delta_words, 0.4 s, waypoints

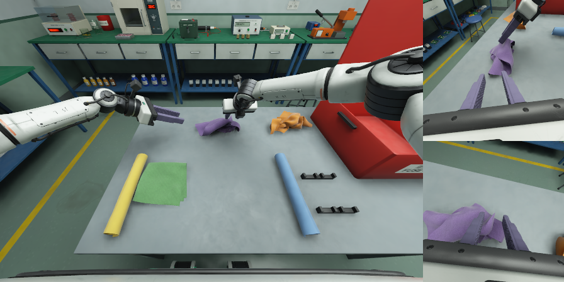R 103 439 557, -5 82 57, 100 0 9, 45. L -144 389 487, 71 57 40, 50 -1 -87, 41. Base. Head 0 48. Camera 1300, 0 74 67, 100 0 0

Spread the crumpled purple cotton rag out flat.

R down 3 away 2 tipaway 0 close 40 L right 0 B500500500
